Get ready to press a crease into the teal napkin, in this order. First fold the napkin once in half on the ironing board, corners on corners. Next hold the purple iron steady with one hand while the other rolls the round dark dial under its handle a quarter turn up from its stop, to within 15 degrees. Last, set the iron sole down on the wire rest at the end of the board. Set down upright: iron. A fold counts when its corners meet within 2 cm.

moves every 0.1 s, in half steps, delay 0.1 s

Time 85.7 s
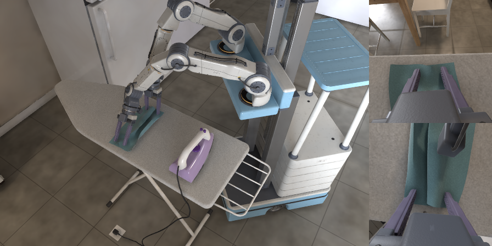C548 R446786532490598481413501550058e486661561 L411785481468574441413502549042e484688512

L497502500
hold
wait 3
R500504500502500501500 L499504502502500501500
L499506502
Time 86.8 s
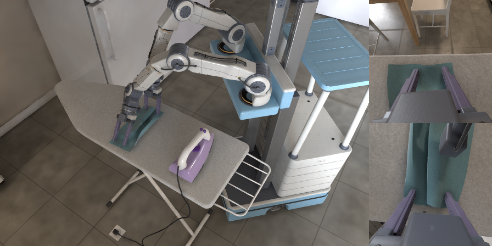C548 R445786532489598481414500550063e486661561 L410785481467574441413500549047e484688512

R505506497
R507506495500500500506 L505506497501500498506
R510506495500500500500 L505508497
R510508495500500500506 L505508497501500498506
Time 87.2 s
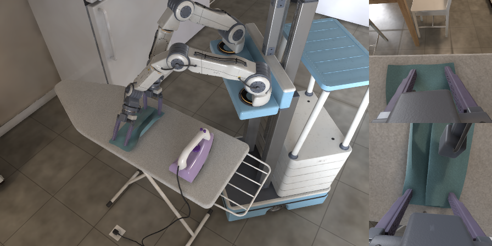C548 R446786531488598481414499550074e486661561 L410785481467574441413500549058e484688512

R510506495 L507508495
R508506496
hold
hold
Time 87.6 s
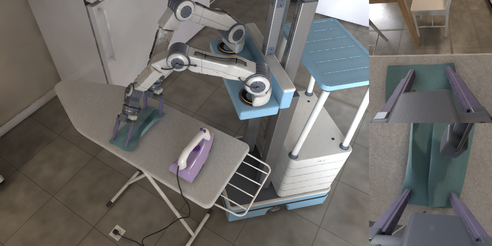C548 R446786531488597481414499551079e487661561 L410785481466574441413500550064e484687512

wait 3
R504504498503498503500
R506504500505498504500
R511504496
R516504493
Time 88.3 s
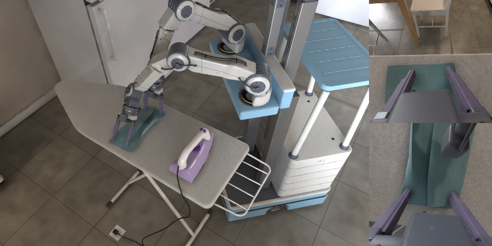C548 R447786531487598482413498550080e487660560 L411785481466574441413500550064e484687511

R521506491
R521506491
R522504492
R523504491
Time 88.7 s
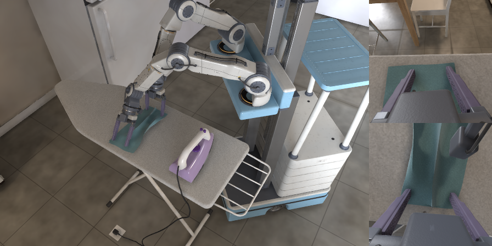C548 R449786530487598483413497550079e489660559 L411785481466574441413500550064e484687511

R523504491
R521506491
hold
R510506498500500500500
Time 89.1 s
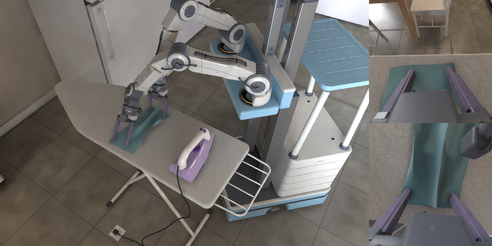C548 R452786528486598483413497550079e490659557 L411785481467574441413500550064e484687511

hold
hold
hold
hold
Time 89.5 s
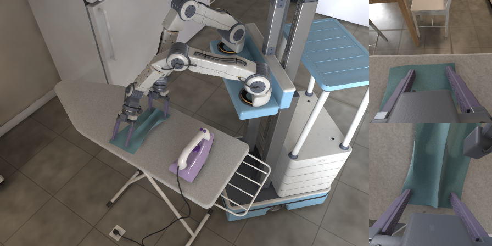C548 R453786528486597482414497550079e490659557 L411785481466574441413500550063e484687512

R504506501500500494500
R503504500496500489491
R499504502495500490500
R495502503497500495479
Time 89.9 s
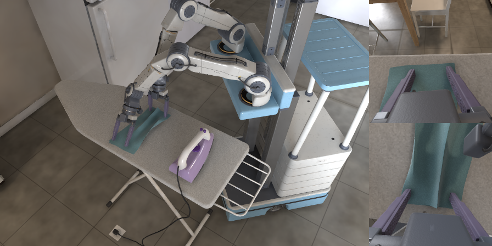C548 R453786528490598481414501550071e490659558 L411785481466574441413500550063e484687511

R490504505
R489504507500500497490
R485504508
R488504508500500500500
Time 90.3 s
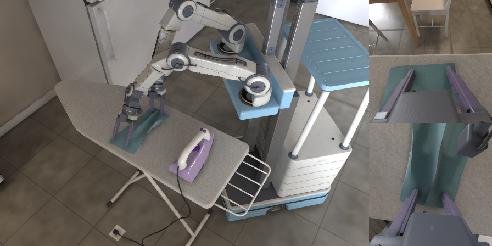C548 R451786529491598480414503550048e488660559 L411785481467574441413500550064e484687511

R489506507500500503500
R495506503503500505500
hold
R500506500
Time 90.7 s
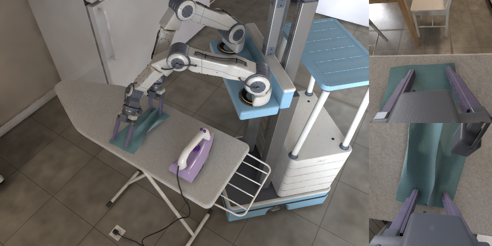C548 R450786530489598481414500550049e488660560 L411785481467574441413500550064e484687511

R500506500500500500497
hold
hold
R500506500
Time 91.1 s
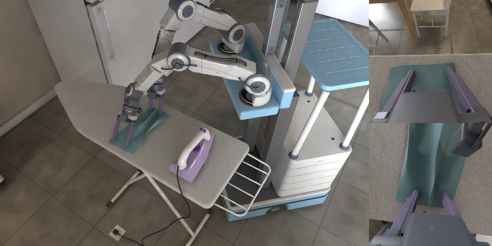C548 R450786530489598481414500550046e488660559 L411785481467574441413500550064e484687511

hold
hold
hold
R500506500500500500503
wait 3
